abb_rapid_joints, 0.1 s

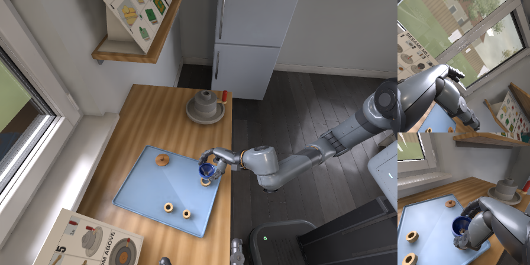R joints -9 15 -23 117 -30 -75 108, 525 -251 984, 54 20 -82, 34 -94 0, 51, tips 16 14 123, 27 81 124, 6 82 124, -14 42 57. L joints 17 38 -15 106 -89 23 -133, 584 46 1273, 14 -99 4, -99 -14 -1, 96, tips 17 13 122, 29 -106 124, 6 -107 125, -18 -107 121. Torso joints 787. Camera 598 85 1653, -7 -60 -79, -100 10 1
T_ROB_R: MoveAbsJ [-8.6,15.2,-22.6,116.7,-30.3,-75.4,108.2], vmax, fine, tool0;
T_ROB_R: g_MoveTo 51.0;
T_ROB_R: Set_thumb [16.3,13.8,123.5];
T_ROB_R: Set_index [26.7,81.1,124.4];
T_ROB_R: Set_middle [5.6,81.5,124.3];
T_ROB_R: Set_ring [-13.5,42.4,57.0];
T_ROB_L: MoveAbsJ [17.0,37.7,-14.9,106.0,-89.3,23.3,-133.2], vmax, fine, tool0;
T_ROB_L: g_MoveTo 96.0;
T_ROB_L: Set_thumb [16.8,12.6,122.0];
T_ROB_L: Set_index [29.1,-105.9,123.5];
T_ROB_L: Set_middle [5.6,-106.9,124.6];
T_ROB_L: Set_ring [-18.0,-107.0,121.0];
Set_torso [786.6];

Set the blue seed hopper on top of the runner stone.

T_ROB_R: MoveAbsJ [-9.1,17.5,-17.9,120.6,-26.0,-77.5,105.5], vmax, fine, tool0;
T_ROB_R: g_MoveTo 36.0;
T_ROB_R: Set_thumb [17.8,32.4,120.6];
T_ROB_R: Set_index [25.8,71.5,123.5];
T_ROB_R: Set_middle [5.6,71.6,122.4];
T_ROB_R: Set_ring [-13.3,41.8,57.4];
T_ROB_L: MoveAbsJ [17.2,37.9,-15.0,106.1,-89.7,23.2,-132.6], vmax, fine, tool0;
Set_torso [785.8];
